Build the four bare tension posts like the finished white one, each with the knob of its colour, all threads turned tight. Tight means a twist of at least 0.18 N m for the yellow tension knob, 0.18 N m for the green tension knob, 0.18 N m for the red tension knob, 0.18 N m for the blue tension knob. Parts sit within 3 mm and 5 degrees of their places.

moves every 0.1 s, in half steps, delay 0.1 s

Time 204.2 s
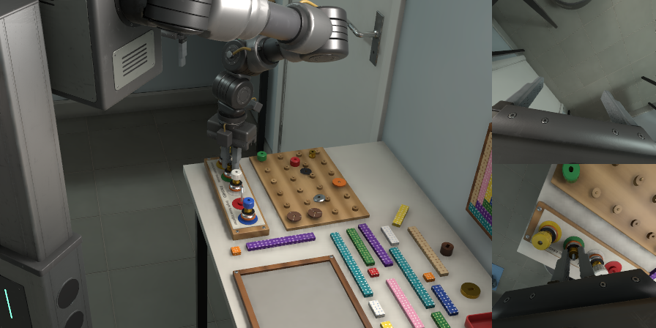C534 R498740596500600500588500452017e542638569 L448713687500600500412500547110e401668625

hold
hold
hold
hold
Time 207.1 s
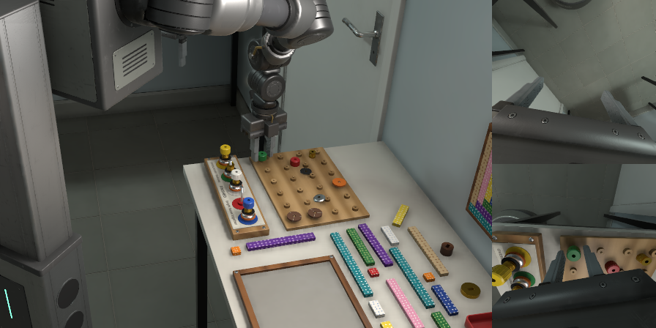C534 R518748620500600500585500552035e534634580 L448713687500600500412500547110e401669625

R500500500500500500465
hold
hold
hold
hold
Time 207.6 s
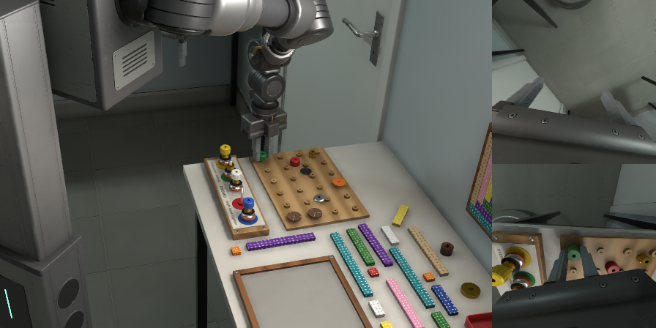C534 R518748620500600500585500552025e534634580 L448713687500600500412500547110e401669625

hold
R500488500
R500466498
R493446490500484500500
R473436471500452500500e535448490
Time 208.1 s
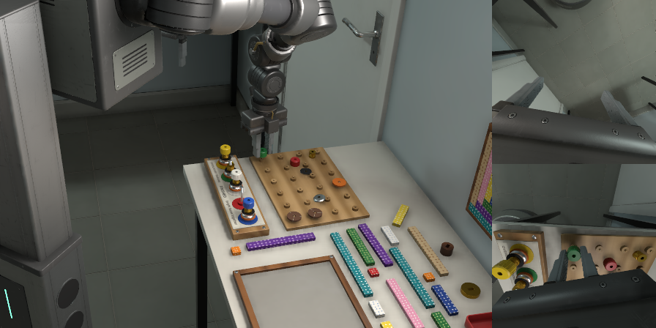C534 R518743620500600500585500553024e535632580 L448713687500600500412500547110e401669625

R456438450500422500500e533450490
R445452435500402500500e527466487
R440470427498394500500e514486491
R436488425498390500500
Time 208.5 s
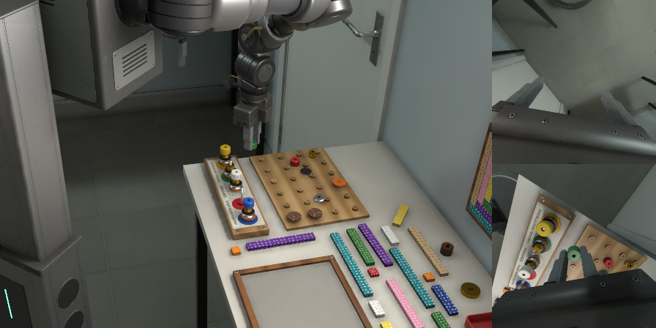C534 R509732609501600501544499590024e542622578 L448713687500600500412500547110e401668625

R443498433498408502500e498510498
R457504448498438502500e498520494
R472504467500468500500
hold
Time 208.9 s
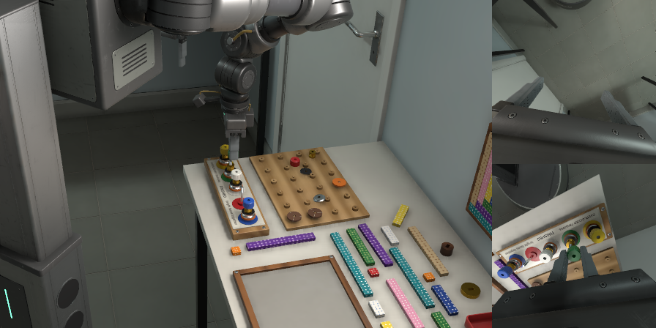C534 R499732597500600500489500599024e542624577 L448713687500600500412500547110e401668625

R496502496500498500500
hold
hold
hold
R502502500
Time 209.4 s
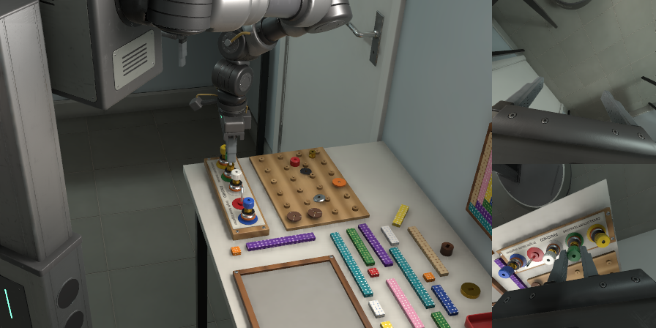C534 R498732596500600500486500599024e542625576 L448713687500600500412500547110e401668625

R502508502
R502512502
R500512500
R498512498
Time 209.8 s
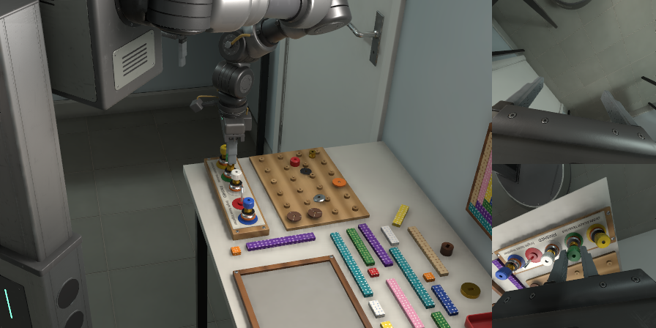C534 R498734596500600500487500599024e542626576 L448713687500600500412500547110e401668625

R500514498
R500510500
hold
hold
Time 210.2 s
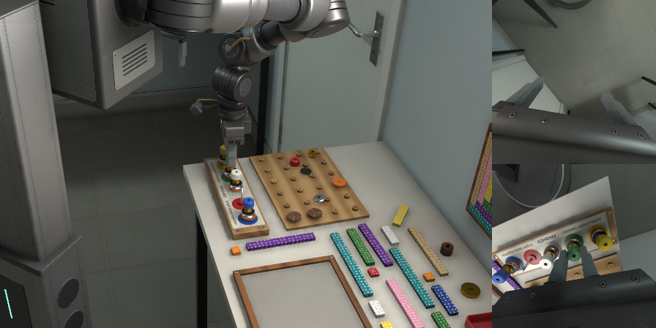C534 R498736596500600500487500599024e541627576 L448713687500600500412500547110e401668625

R500504500500546500500
R500504500500592500500
R500504500500620500500
R500504500500622500500
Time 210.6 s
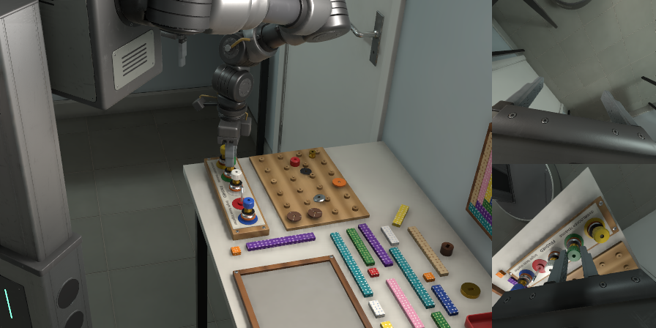C534 R498736596500600500536500593024e542631573 L448713687500600500412500547110e401668625

R500504500500622500500
R500504500500622500500
R500504500500622500500e503524482
R500504500500622500500
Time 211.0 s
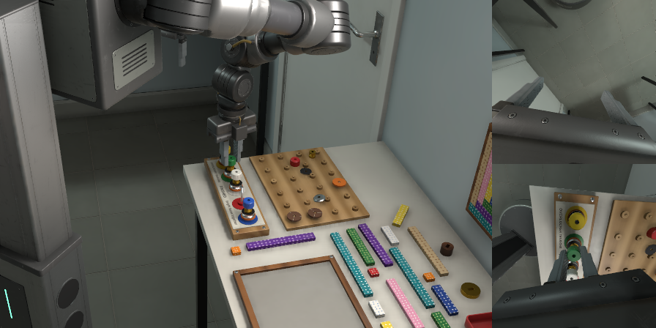C534 R498736596500600500589500545024e543635570 L448713687500600500412500547110e401668625

R500504500500622500500
R500504500500622500500
R502504500500622500500
R502504500500620500500
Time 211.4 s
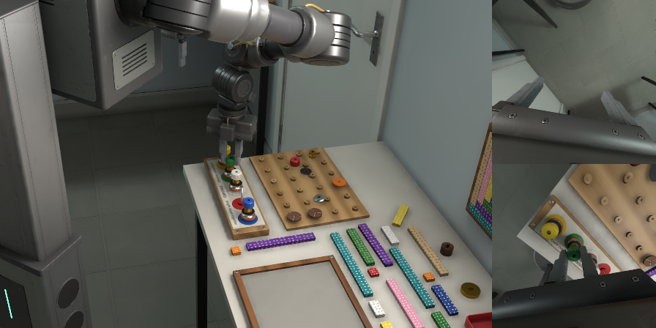C534 R498736596500600500593500464024e544640566 L448713687500600500412500547110e401668625

R502504500500622500500e499520486
R502504500500622500500
R502504500500620500500e496510496
R502504500500620500500e498504498
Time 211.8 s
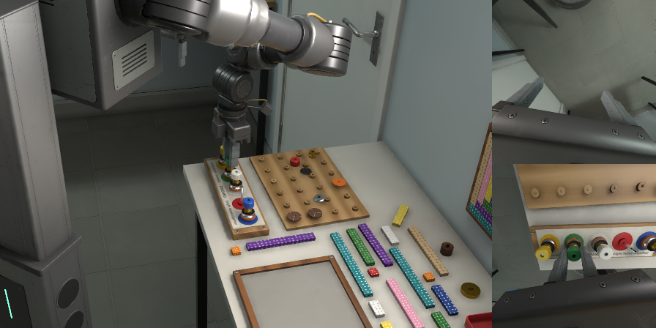C534 R498736596500600500536500407024e543644563 L448713687500600500412500547110e401668625

R502504500500622500500
R502504500498622500500e498502502
R502504500498622500500
R502504500500622500500e500496504
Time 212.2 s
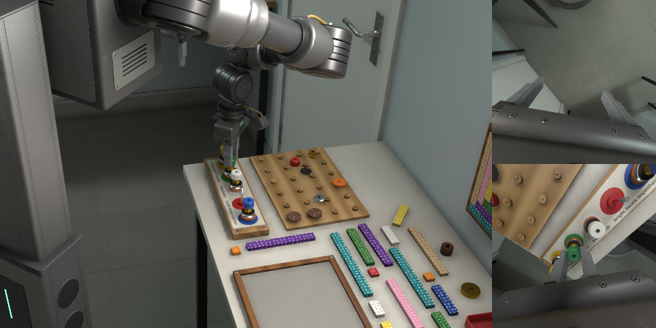C534 R498736596500600500455500411024e543645563 L448713687500600500412500547110e401668625

R502504500500622500500
R502504500498620500500e498498504
R502504500500622500500e500498502
R502504500500614500500
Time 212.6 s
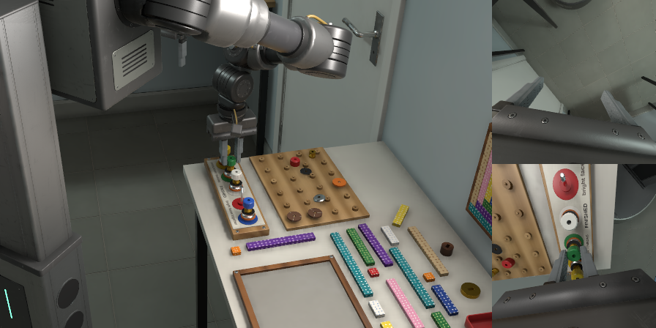C534 R498736596500600500404500474024e543645563 L448713687500600500412500547110e401669625

R502504500500576500500
R502504500500532500500
hold
hold
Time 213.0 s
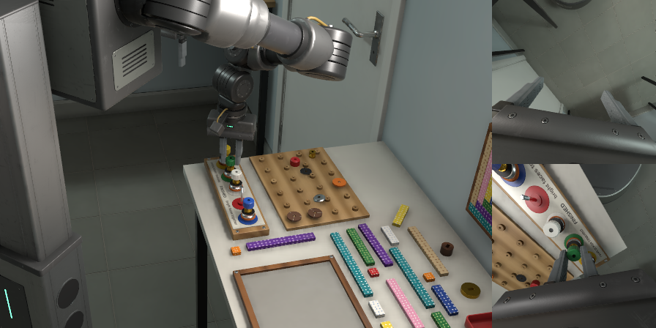C534 R498736596500600500402500517024e543645562 L448713687500600500412500547110e401669625

R500500500
hold
hold
hold
R500500500500500500510
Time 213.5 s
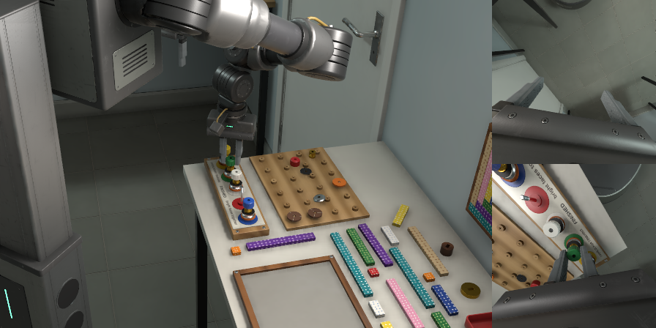C534 R498736596500600500402500518024e543645562 L448713687500600500412500547110e401669625

R500500500500500500509
hold
hold
R500500500500496500500
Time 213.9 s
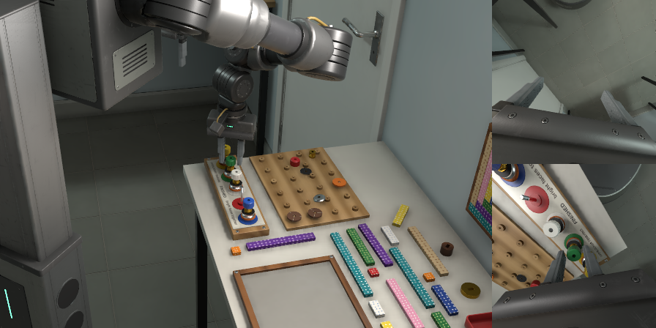C534 R498736596500600500402500517033e543645562 L448713687500600500412500547110e401669625

R500502500500462500500
R500502500500420500500
R500502500500390500500
R500500500500380500500e501476518
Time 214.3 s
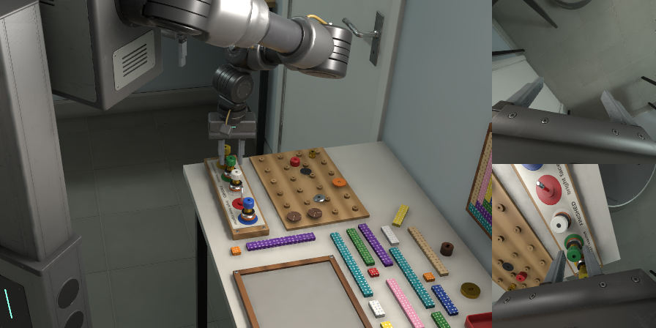C534 R498736596500600500402500482033e543645563 L448713687500600500412500547110e401669625

R500500500500380500500
R500500500500380500500
R500500498500380500500
R498498500500378500500e499472522
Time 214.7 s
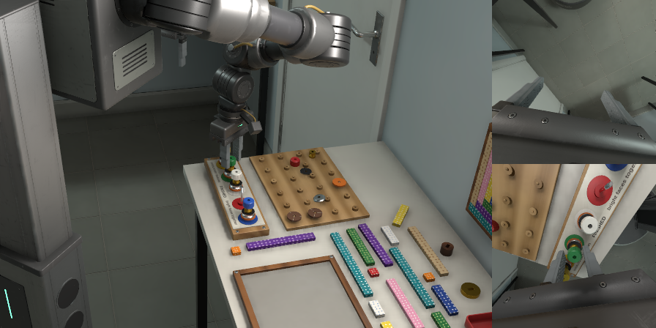C534 R498737596500600500457500410033e544639567 L448713687500600500412500547110e401668625

R500500500500380500500
R500500502500380500500
R500500500500380500500
R500498500500378500500e495472522
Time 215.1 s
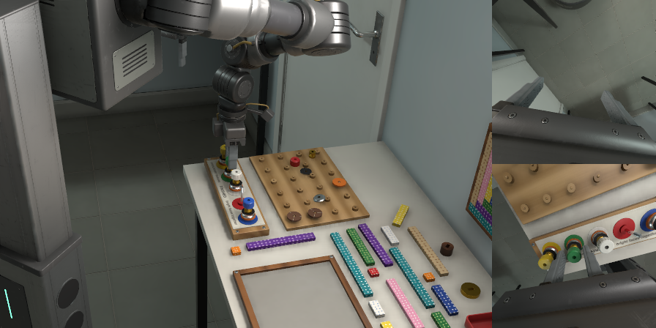C534 R498737596500600500528500404033e543635570 L448713687500600500412500547110e401669625

R500500498500380500500
R500500500500380500500
R500500500500380500500e491474522
R500500500500378500500
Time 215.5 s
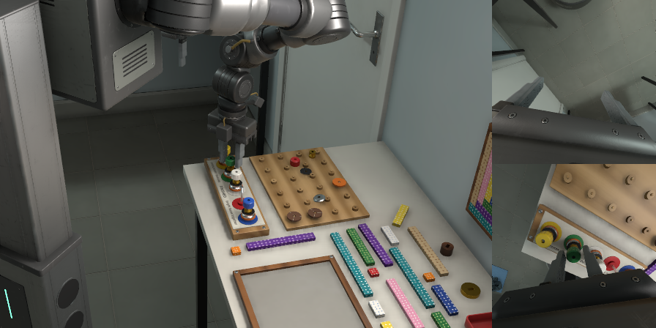C534 R498737596500600500590500457033e542630574 L448713687500600500412500547110e401669625

R500500500500380502500e498488508
R498500500500382502500e500500500
R500500500500382500500e502500498
R500498500500380500500e502504496
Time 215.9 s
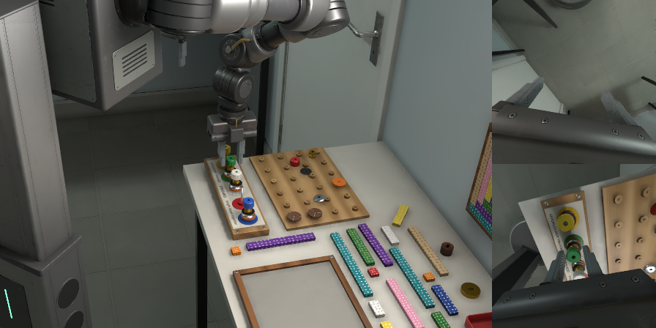C534 R498737596500600500592500539033e541627576 L448713687500600500412500547110e401669625

R500500500500380500500
R500500500500380500500e502500498
R500500500500380500500e500498500
R500500498500382500500e502504496
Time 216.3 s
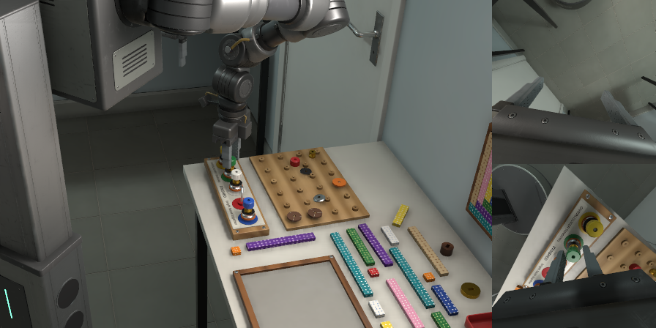C534 R498737596500600500534500594033e541627577 L448713687500600500412500547110e401669625

R500500500500418500500e504506494
R500500500500464500500
hold
hold
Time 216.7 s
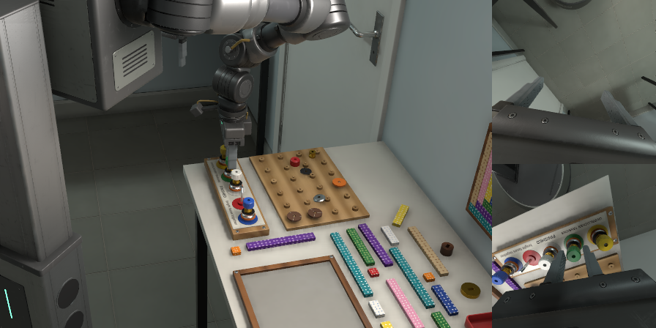C534 R498737596500600500486500599033e541628576 L448713687500600500412500547110e401669625

R498500500500500500467
hold
hold
hold
hold
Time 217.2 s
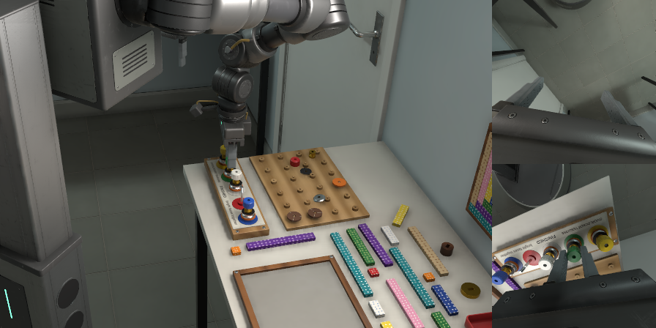C534 R498737596500600500486500599025e541628576 L448713687500600500412500547110e401669625

hold
R500500500500504500500
R500500500500538500500
R500500500500582500500
R500500500500610500500
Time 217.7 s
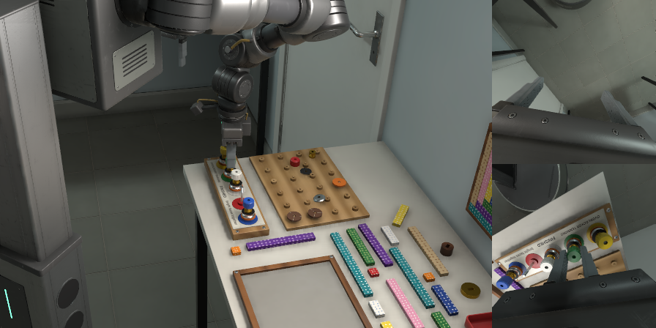C534 R498737596500600500503500600025e541629575 L448713687500600500412500547110e401669625

R500500500500618500500
R500500500500620500500
R500500500500622500500
R500500500500620500500
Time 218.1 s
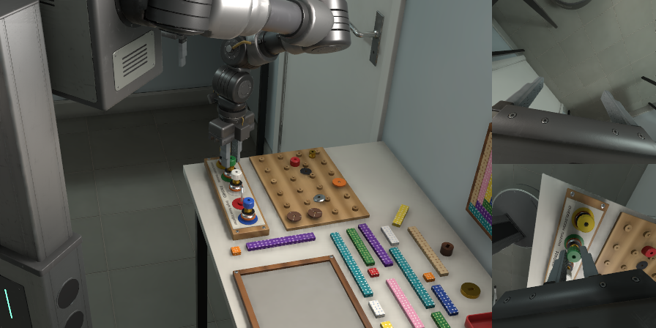C534 R498737596500600500575500566025e543634571 L448713687500600500412500547110e401669625

R500500500500620500500
R500500500500620500500e501518486
R502500500500620500500
R502500500500620500500
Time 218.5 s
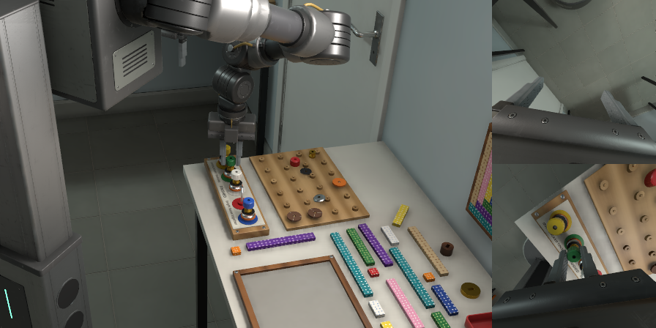C534 R498737596500600500599500487025e543639567 L448713687500600500412500547110e401669625

R502500500500618500500
R502500500500620500500
R502500500500620500500
R502500500498620500500e498504498
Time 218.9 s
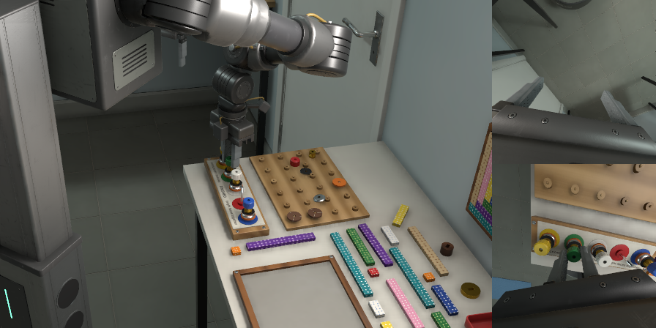C534 R498737596500600500557500418025e543644563 L448713687500600500412500547110e401669625

R502500500498620500500e498498504
R502500500498620498500e500498504
R502500500500620498500e500498504
R502500500500622500500
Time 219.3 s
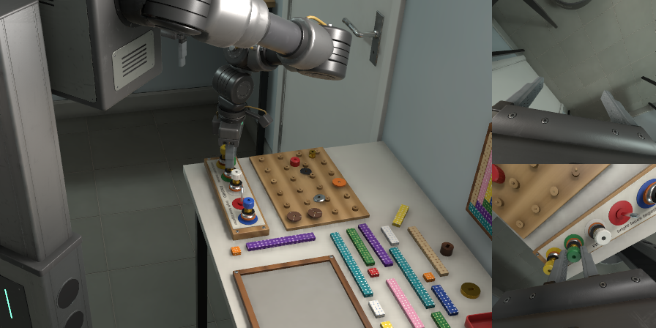C534 R498737596500600500478500402025e543645563 L448713687500600500412500547110e401669625

R502500500498622500500e500496504
R502500500498620500500
R502500500498620500500e500494506
R502500500500620500500e500496502
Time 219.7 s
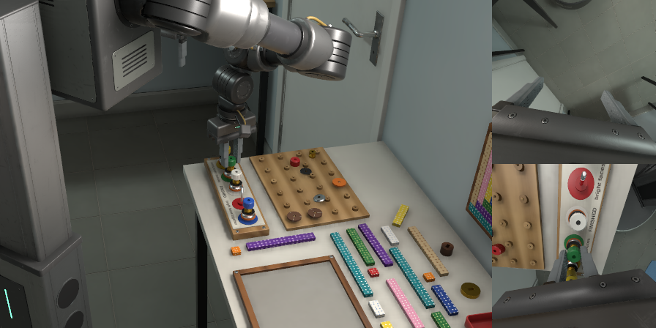C534 R498737596500600500412500452025e543645562 L448713687500600500412500547110e401669625

R502500500500616500500
R502500500500582500500
R502500500500536500500
hold
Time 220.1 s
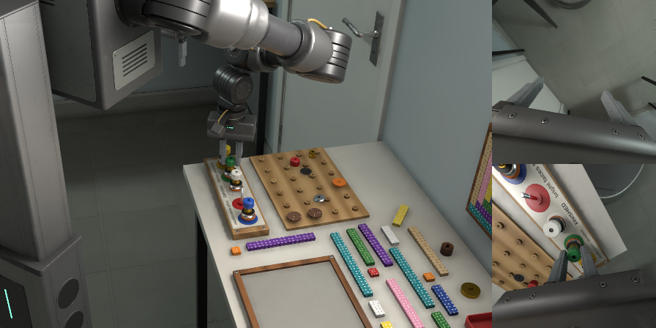C534 R498737596500600500401500517025e543646562 L448713687500600500412500547110e401668625

hold
R502500500500500500510
R502500500500500500508
hold
hold
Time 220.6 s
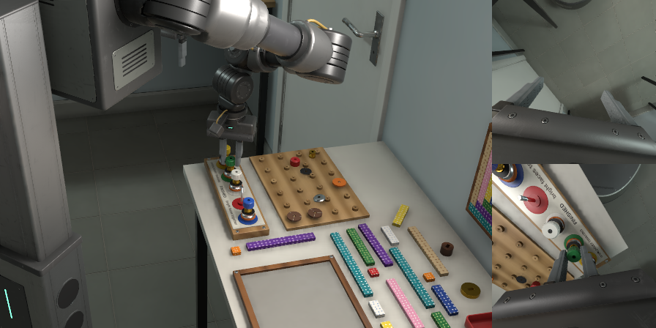C534 R498737596500600500402500518025e543647561 L448713687500600500412500547110e401668625

R498500500500496500500
R498498500500462500500
R498498500500416500500
R500500500500388500500e503476518
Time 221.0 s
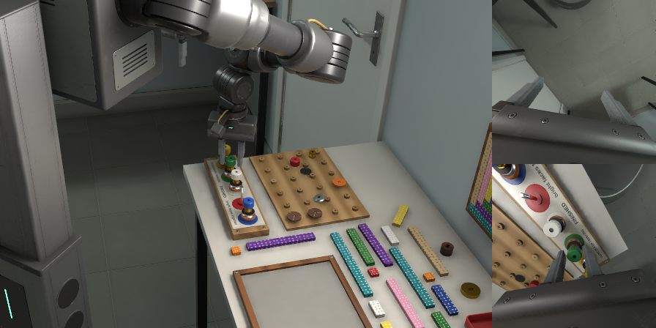C534 R498737596500600500400500510033e543646562 L448713687500600500412500547110e401669625

R500500500500380500500
R500500500500380500500
R498500500500380500500
R498500500500380500500e499474520
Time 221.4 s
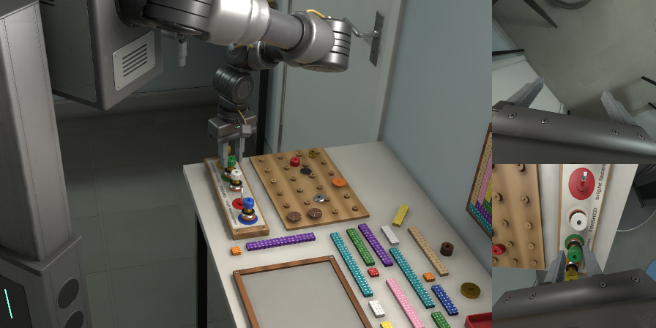C534 R498737596500600500424500435033e543642565 L448713687500600500412500547110e401669625

R498498498500380500500
R500498500500380500500
R500500500500380500500
R500500500500378500500e495474522
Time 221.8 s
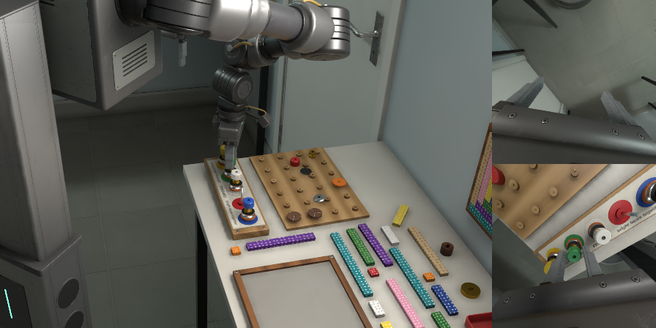C534 R498737596500600500497500400033e543637569 L448713687500600500412500547110e401669625

R500498500500378500500
R500498500500380500500
R500500498500382500500
R500500500500382500500e493472522
